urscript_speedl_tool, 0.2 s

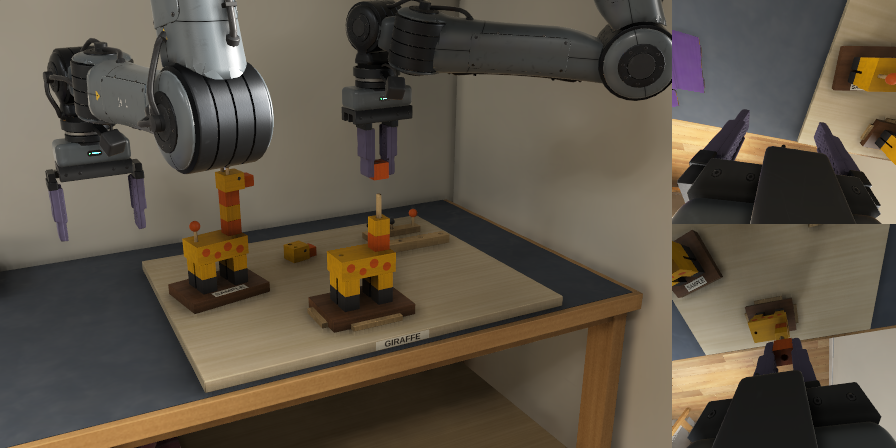R 57 277 1068, 0 100 0, 91 0 42, 24. L -336 322 954, 0 100 0, 90 0 44, 94. Base. Camera 522, -1 33 95, 100 2 0

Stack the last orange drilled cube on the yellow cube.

speedl(in_tool([-0.017, -0.026, 0.004, -0.01, 0.02, 0.03]), a=5) # right
rq_move(214) # right
speedl(in_tool([0.000, 0.000, 0.000, 0.00, 0.00, 0.00]), a=5) # left
rq_move(0) # left
set_base([0.000, 0.000, 0.00])
